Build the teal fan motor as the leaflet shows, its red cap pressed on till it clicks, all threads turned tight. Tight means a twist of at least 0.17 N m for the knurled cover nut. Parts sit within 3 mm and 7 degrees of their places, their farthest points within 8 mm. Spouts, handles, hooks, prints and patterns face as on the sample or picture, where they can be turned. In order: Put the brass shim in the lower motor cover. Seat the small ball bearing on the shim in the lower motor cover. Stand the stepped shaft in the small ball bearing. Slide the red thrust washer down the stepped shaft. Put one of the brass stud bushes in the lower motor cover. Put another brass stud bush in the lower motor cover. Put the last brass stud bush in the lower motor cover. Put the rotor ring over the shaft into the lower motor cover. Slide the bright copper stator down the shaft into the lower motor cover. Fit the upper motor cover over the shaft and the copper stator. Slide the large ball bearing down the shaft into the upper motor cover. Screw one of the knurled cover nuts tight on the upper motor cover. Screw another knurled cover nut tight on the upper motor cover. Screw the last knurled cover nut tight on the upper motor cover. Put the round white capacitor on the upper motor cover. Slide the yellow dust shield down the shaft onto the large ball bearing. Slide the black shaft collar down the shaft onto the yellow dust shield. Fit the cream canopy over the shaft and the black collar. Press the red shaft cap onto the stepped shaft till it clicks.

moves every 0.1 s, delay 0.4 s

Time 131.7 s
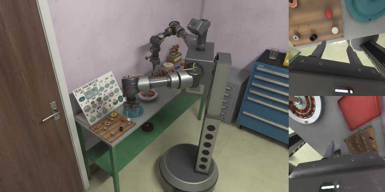C534 R524740718500600500448500585019e568647751 L476760572500600500590500544067e480662518

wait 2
B500500496
B500500484
B500500467
R502501502 L501499502 B500500451
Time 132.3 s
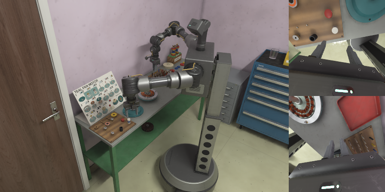C534 R523740718500600500448500585019e568647751 L476760572500600500590500544067e480662518

L501499503 B500500441
B500500435
B500500435
R500499499 L500500499 B500500440
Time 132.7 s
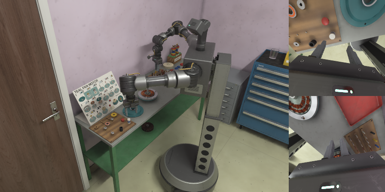C534 R531740722500600500454500589019e576647753 L474760580501600501592499538067e476662524

B500500449
B500500463
B500500478
L499500498
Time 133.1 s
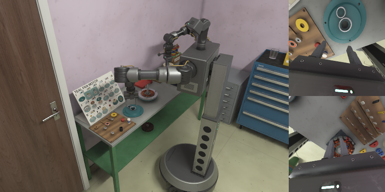C534 R558740735500600499472500596019e606647756 L473760607500600500598500519067e464662551

R497499498
hold
hold
hold
